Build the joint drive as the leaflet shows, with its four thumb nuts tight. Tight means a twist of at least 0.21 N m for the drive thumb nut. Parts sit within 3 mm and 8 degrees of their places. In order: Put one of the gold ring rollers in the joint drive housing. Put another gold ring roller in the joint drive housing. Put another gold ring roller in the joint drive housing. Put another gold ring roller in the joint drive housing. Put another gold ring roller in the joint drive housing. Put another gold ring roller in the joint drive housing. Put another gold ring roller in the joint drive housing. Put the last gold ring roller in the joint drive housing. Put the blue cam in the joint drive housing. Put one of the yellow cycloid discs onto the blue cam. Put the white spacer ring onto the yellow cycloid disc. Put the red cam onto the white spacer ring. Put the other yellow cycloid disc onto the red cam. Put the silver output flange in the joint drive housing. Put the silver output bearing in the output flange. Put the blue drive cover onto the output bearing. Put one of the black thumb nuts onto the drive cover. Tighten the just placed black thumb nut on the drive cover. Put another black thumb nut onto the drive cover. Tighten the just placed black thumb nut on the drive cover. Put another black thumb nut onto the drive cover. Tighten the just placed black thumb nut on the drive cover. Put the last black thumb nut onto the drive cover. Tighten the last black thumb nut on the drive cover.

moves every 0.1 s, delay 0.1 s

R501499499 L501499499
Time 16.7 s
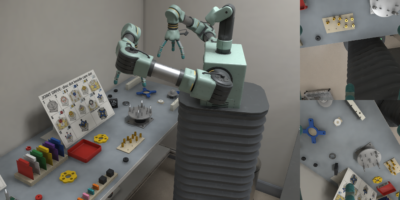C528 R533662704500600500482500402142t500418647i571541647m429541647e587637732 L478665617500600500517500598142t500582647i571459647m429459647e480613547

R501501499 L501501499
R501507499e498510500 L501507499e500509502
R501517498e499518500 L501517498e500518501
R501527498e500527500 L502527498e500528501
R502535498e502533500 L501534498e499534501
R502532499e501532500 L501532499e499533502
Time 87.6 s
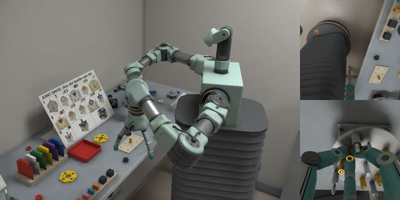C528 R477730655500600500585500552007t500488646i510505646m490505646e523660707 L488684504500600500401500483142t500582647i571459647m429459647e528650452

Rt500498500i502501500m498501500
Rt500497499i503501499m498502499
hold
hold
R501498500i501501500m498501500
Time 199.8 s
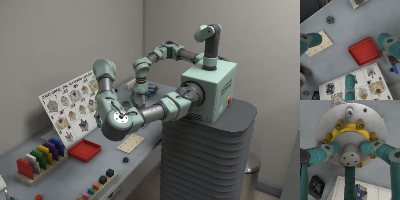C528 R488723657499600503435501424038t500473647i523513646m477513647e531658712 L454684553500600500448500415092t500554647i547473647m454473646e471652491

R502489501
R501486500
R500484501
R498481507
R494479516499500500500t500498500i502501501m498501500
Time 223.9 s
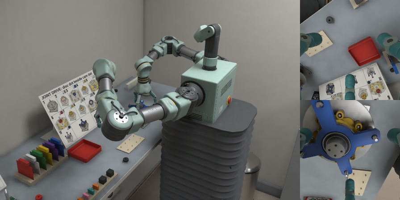C528 R492720653500600500561500420119t500432647i558534646m442534647e530649710 L454684553500600500448500415092t500554647i547473647m454473646e471652491

R502476500
R501486500
R501494500
hold
hold
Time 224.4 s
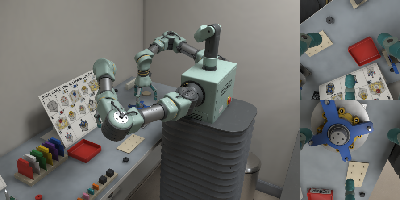C528 R492711653500600500561500420120t500432647i559534646m442534647e531643710 L454684553500600500448500415092t500554647i547473647m454473646e471652491

hold
B499499505
B498497515
B496494529
B495492541
B494490552
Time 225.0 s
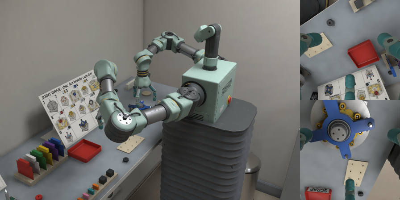C528 R490711650500600500564500423120t500432647i559534646m442534647e528643709 L456684549500600500451500413092t500554647i547473647m454473646e477652487

B493488561
B491487570
B490486577
B490485582
B490483585
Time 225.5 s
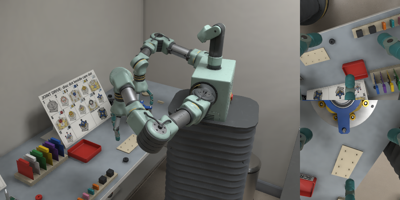C528 R487711634500600500579500438120t500432647i559534646m442534647e511643699 L475684528500600500471500404092t500554647i547473647m454473646e508652472

B490483586
B490483585
B490484583
B491485579
B491486572
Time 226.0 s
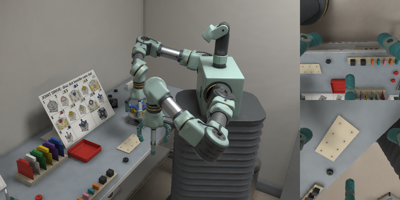C528 R488711610500600501594500466120t500432647i559534646m442534647e488643677 L510684506500600500502500400092t500554647i547473647m454473646e563652463

B492488564
B493490555
B495492545
B496493533
B497496521
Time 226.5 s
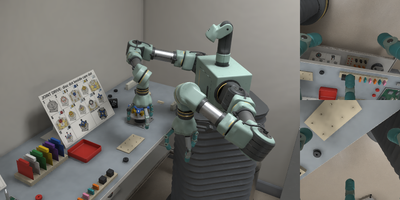C528 R492711596500600501599500484120t500432647i559534646m442534647e481643665 L533684498500600500521500402092t500554647i547473647m454473646e589652465

hold
hold
hold
hold
hold
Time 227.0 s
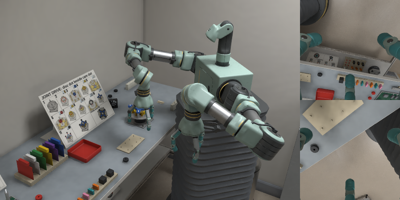C528 R493711593500600501599500488120t500432647i559534646m442534647e480643662 L537684497500600500524500403092t500554647i547473647m454473646e595652466

R501499501500499500500t500501500i499499500
R498499498499494500500t500503500i496498501m502499500
R494499494499486500500t500507501i492495502m507496501
R488499487499473500500t500505500i495497500m503498500
R482498481500461500500t500507500i494496500m506497500
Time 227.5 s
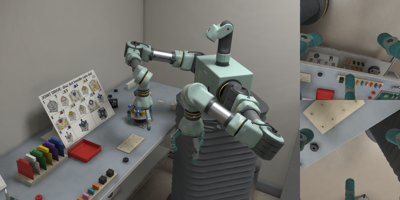C528 R492711592500600500600500496110t500436647i554531647m445532647e480642661 L538684497500600500524500403092t500554647i547473647m454473646e595652466

R478498476500452501500t500508499i493496499m508496499
R475498474500448501500t500507500m509495500
R475499473500446501500t500507500i491495500m509494500
R475499474500446500500t500506500m510494500
R477501476500446500500t500506500i490494500m510494500
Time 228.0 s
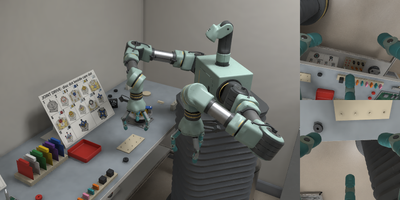C528 R483711583500600500586500552091t500446647i546527647m454526647e481640653 L537684497500600500524500403092t500554647i547473647m454473646e595652466

R479503478499445500500t500506500i490494500m510494500
R483505481499445501500t500509500i490494500m510495500
R485509484499446501500t500512500i489494500
R485517485500453501500t500512500i495497500m505497500
R485526484500460501500t500512500i495497500m505497500
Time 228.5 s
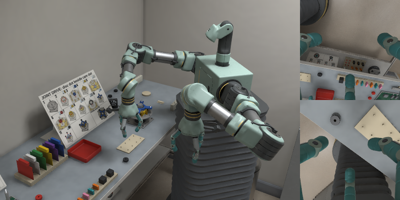C528 R474713574500600500520500598058t500460647i530518647m469518647e482640642 L537684497500600500524500403092t500554647i547473647m454473646e595652466

R487537487500468500500t500507500i495497500m505497500
R490542489499473500500t500505500m505497500
R495538495499479500500t500501499i498499499m502499499
R498528498499486501500t500505499i495497498m506496498
R500515500500492501500t500503500i499499500m502499500
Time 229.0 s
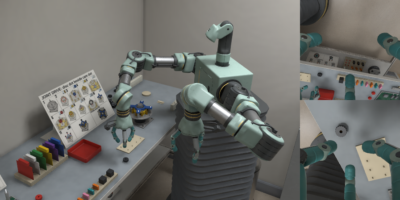C528 R470727569501600500481500598044t500469646i525515647m475515647e482649636 L537684497500600500524500403092t500554647i547473647m454473646e594652466

Rt500502500i497498499m503498499
R501501501t500504499i493496498m507496498
Rt500500501i501500500m499501500
Rt500500501i502501501
hold
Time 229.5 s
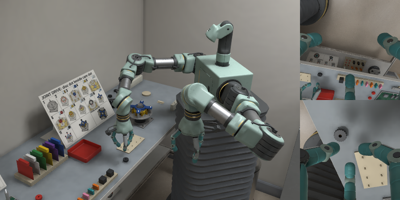C528 R469731569500600500474500597032t500474646i520511645m480511645e482651635 L538684497500600500524500403092t500554647i547473647m454473646e595652466

R501500501499500500500m498501501
R503504498
R505512494
R507522489
R508530488
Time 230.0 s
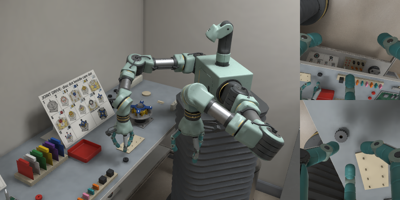C528 R470732568500600499474500597038t500473647i523513646m476514647e482652635 L537684497500600500524500403092t500554647i547473647m454473646e595652466

R507534490
R505532494
R503526498
R501517500
hold
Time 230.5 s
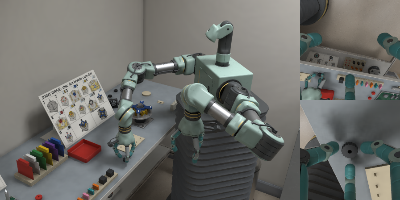C528 R472745564500600500475500597038t500473647i523513646m476514647e484661630 L537684497500600500524500403092t500554647i547473647m454473646e594652466

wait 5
R501498501
hold
hold
Rt500506500i496498500m504497500
hold
Rt500506500m504497500
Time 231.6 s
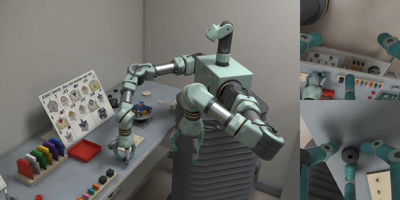C528 R472747564500600500474500597034t500475647i522512646m478513647e484663629 L537684497500600500524500403092t500554647i547473647m454473646e594652466

Rt500506500i496498500m505498500
Rt500506500i496498500m505498500
Rt500506500m505498500
Rt500502499i498499499m502498499
Rt500505497i494496497m507495496
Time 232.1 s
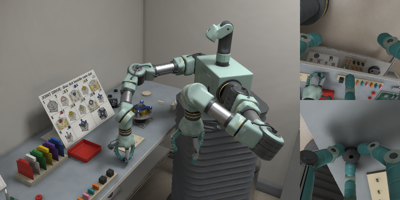C528 R472747564500600499474500597024t500482648i519511647m482511648e484663629 L538684497500600500524500403092t500554647i547473647m454473646e594652466

Ri493495496
R501499501t500506497
Ri494496497
hold
R501498501i494497498
R501492501
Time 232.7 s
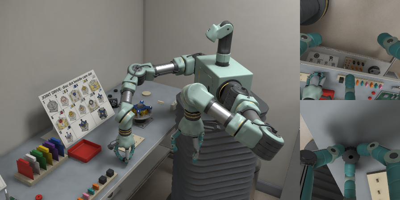C528 R472747564500600500474500597023t500482647i518510646m483510646e484663629 L537684497500600500524500403092t500554647i547473647m454473646e594652466

R501485502
R501469502
R501455503
R502442505
R503436510
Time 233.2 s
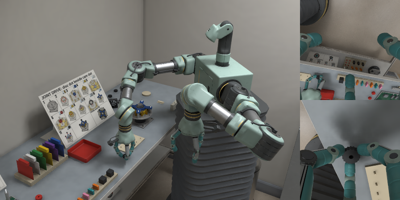C528 R472738564500600499474500597023t500482647i518511646m482510646e483655631 L537684497500600500524500403092t500554647i547473647m454473646e594652466

R504437519500497500500
R505443528501492499500
R507457537501478500500
R508471543501464500500
R509485553500454500500t500505498i494495497m507497497
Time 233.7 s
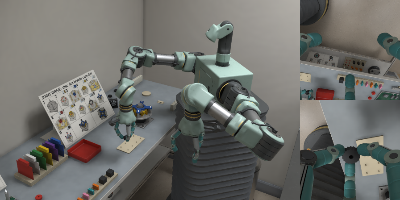C528 R474716573500600500463500593023t500482647i518511646m482510646e483639643 L538684497500600500524500403092t500554647i547473647m454473646e594652466

R510493561500451500500
R511498568500452499500
R512499571500452500500
R513500572501452500500
R513500571501452500500
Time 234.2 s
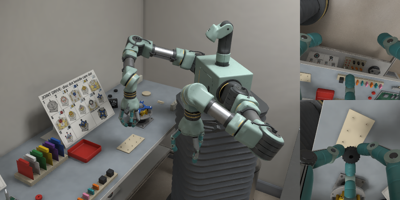C528 R478714597500600499413500550023t500482647i518510646m483510646e482634668 L537684497500600500524500403092t500554647i547473647m454473646e595652466

R513500571501452500500
R513500570501452500500
R512500571501452500500
R512500570501453500500
R512500566501456499500
